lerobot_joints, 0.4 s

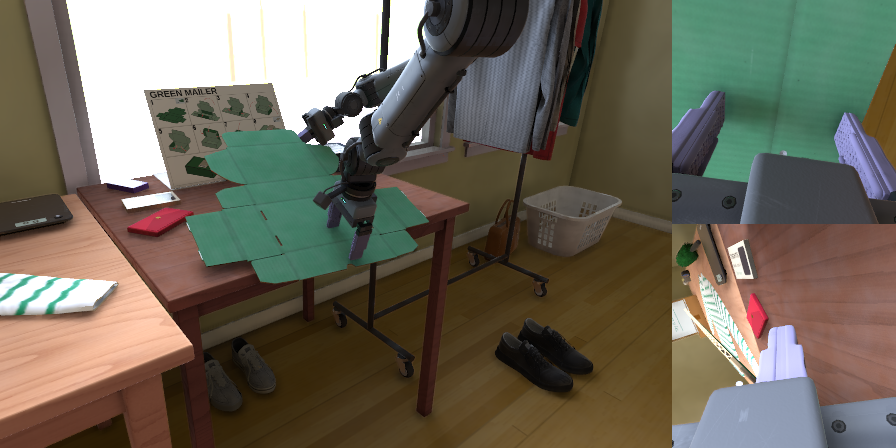R joints 10 11 -17 61 -43 -6 81, 512 -63 125, 46 71 -52, -24 -47 -85, 0. L joints -35 24 -28 96 2 -35 -82, 171 185 19, 30 -15 -94, -84 43 -34, 94. Torso joints 724. Base. Camera -309 948 429, 51 -77 -39, -83 -55 1
{"right_j1.pos": 10.0, "right_j2.pos": 11.4, "right_j3.pos": -16.9, "right_j4.pos": 60.8, "right_j5.pos": -42.9, "right_j6.pos": -5.8, "right_j7.pos": 81.2, "right_grip.pos": 0, "left_j1.pos": -34.9, "left_j2.pos": 24.4, "left_j3.pos": -28.2, "left_j4.pos": 95.8, "left_j5.pos": 1.9, "left_j6.pos": -34.7, "left_j7.pos": -81.6, "left_grip.pos": 100, "t1.pos": 723.8, "forward.pos": 0.0, "left.pos": 0.0, "turn_left.pos": 0.0}

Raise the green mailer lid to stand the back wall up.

{"right_j1.pos": 8.9, "right_j2.pos": 11.1, "right_j3.pos": -17.0, "right_j4.pos": 61.9, "right_j5.pos": -42.3, "right_j6.pos": -6.2, "right_j7.pos": 81.0, "right_grip.pos": 0, "left_j1.pos": -28.9, "left_j2.pos": 19.8, "left_j3.pos": -26.8, "left_j4.pos": 95.2, "left_j5.pos": -4.1, "left_j6.pos": -56.5, "left_j7.pos": -80.6, "left_grip.pos": 100, "t1.pos": 724.5, "forward.pos": 0.1, "left.pos": 0.1, "turn_left.pos": 0.0}
